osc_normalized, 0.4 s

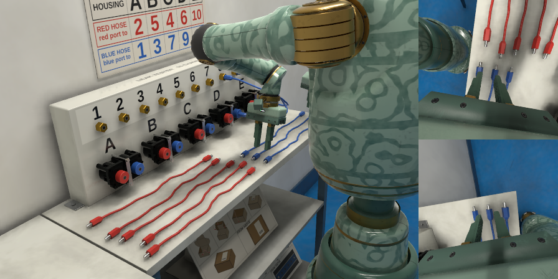R 358 -451 51, 21 -22 -95, -98 -6 -20, 27. L 346 -45 51, 3 21 -98, 100 -5 2, 26. Base. Camera -215 914 554, 57 -72 -40, -80 -60 -6

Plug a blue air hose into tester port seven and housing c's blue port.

[0.198, 0.003, -0.006, -0.008, -0.007, -0.061, 0.52, 0.280, 0.002, -0.027, -0.009, 0.034, 0.067, 0.52, 0.000, 0.000, 0.000]
